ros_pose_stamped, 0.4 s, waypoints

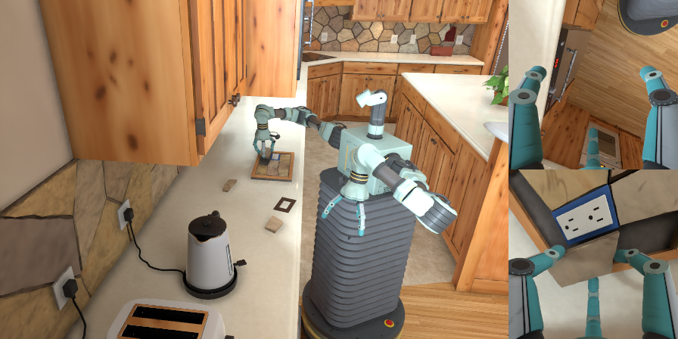R 303 -555 45, -8 -7 -99, 99 15 -9, 66, tips 0 -55 146, 36 22 146, -22 13 146. L 363 319 148, 17 5 -98, -89 -42 -18, 142, tips 0 82 147, 71 -41 147, -71 -41 147. Base. Camera 1100 1232 891, -34 -83 -44, -92 38 1
right_pose: {position: {x: 0.3027, y: -0.5551, z: 0.0449}, orientation: {x: -0.651, y: -0.757, z: 0.052, w: 0.007}}
right_gripper: {position: 0.0659}
right_thumb: {thumb_x: 0.0000, thumb_y: -0.0548, thumb_z: 0.1462}
right_index: {index_x: 0.0362, index_y: 0.0219, index_z: 0.1459}
right_middle: {middle_x: -0.0221, middle_y: 0.0132, middle_z: 0.1459}
left_pose: {position: {x: 0.3633, y: 0.3191, z: 0.1475}, orientation: {x: -0.842, y: 0.532, z: -0.059, w: 0.069}}
left_gripper: {position: 0.1421}
left_thumb: {thumb_x: 0.0000, thumb_y: 0.0820, thumb_z: 0.1466}
left_index: {index_x: 0.0711, index_y: -0.0410, index_z: 0.1466}
left_middle: {middle_x: -0.0711, middle_y: -0.0410, middle_z: 0.1465}
base: {forward: 0.0000, left: 0.0000, turn_left: 0.000}

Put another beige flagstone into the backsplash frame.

right_pose: {position: {x: 0.3015, y: -0.5532, z: 0.0350}, orientation: {x: -0.652, y: -0.756, z: 0.057, w: 0.004}}
right_gripper: {position: 0.0510}
right_thumb: {thumb_x: -0.0010, thumb_y: -0.0449, thumb_z: 0.1456}
right_index: {index_x: 0.0318, index_y: 0.0178, index_z: 0.1449}
right_middle: {middle_x: -0.0152, middle_y: 0.0047, middle_z: 0.1421}
left_pose: {position: {x: 0.3627, y: 0.3190, z: 0.1478}, orientation: {x: -0.842, y: 0.532, z: -0.060, w: 0.068}}
left_index: {index_x: 0.0711, index_y: -0.0410, index_z: 0.1465}
base: {forward: 0.0000, left: -0.0001, turn_left: 0.000}
